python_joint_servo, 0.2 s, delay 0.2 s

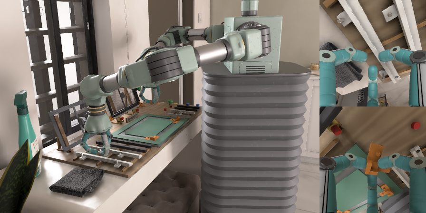R joints 90 43 -109 111 -123 89 43, 449 -220 83, -3 -4 -100, -100 1 3, 22, tips 0 -19 132, 17 9 132, -17 9 131. L joints 83 41 -103 72 -115 85 -104, 578 318 50, 0 0 -100, -36 -93 0, 23, tips 0 20 133, 17 -10 132, -17 -10 132. Torso joints 396. Base. Camera 277 1268 504, 9 -96 -28, -100 -8 -3
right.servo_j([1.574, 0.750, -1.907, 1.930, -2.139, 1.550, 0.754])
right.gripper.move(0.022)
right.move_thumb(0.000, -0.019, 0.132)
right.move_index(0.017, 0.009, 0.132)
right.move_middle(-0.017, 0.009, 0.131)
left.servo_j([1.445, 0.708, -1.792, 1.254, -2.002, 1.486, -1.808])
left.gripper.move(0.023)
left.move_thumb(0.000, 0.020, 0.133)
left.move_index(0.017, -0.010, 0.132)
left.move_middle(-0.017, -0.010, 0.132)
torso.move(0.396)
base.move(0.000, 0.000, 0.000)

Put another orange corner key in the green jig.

right.servo_j([1.512, 0.375, -1.798, 1.637, -2.101, 1.663, 1.079])
right.gripper.move(0.008)
right.move_thumb(0.000, -0.013, 0.129)
right.move_index(0.007, 0.003, 0.125)
right.move_middle(-0.008, 0.005, 0.125)
left.servo_j([1.446, 0.709, -1.792, 1.257, -2.002, 1.486, -1.807])
